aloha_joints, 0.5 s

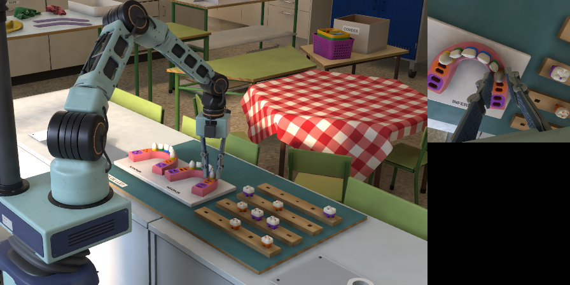R joints -36 52 -33 90 34 49 -44, 565 131 76, 0 -1 -100, 57 -82 1, 26. Torso joints 331. Base. Camera -650 -1184 882, 63 68 -37, 74 -67 2
[-0.635, 0.899, -0.579, 1.563, 0.588, 0.862, -0.771, 0.19, 0.331, 0.000, 0.000, 0.000]

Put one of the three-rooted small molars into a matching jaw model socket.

[-0.631, 0.817, -0.611, 1.604, 0.552, 0.899, -0.876, 0.27, 0.331, 0.000, 0.000, 0.000]
